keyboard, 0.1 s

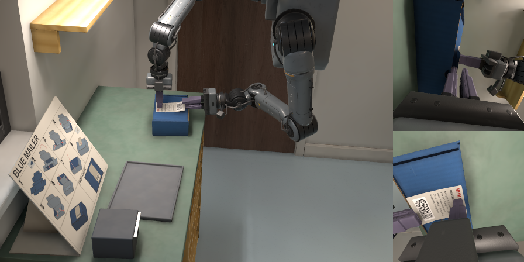R -115 915 1720, 0 100 0, -100 0 -1, 0. L -15 913 1728, -99 9 -5, -9 -100 0, 12. Base. Camera 993, 2 51 86, 100 -3 0

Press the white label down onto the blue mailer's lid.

L> d1 r1
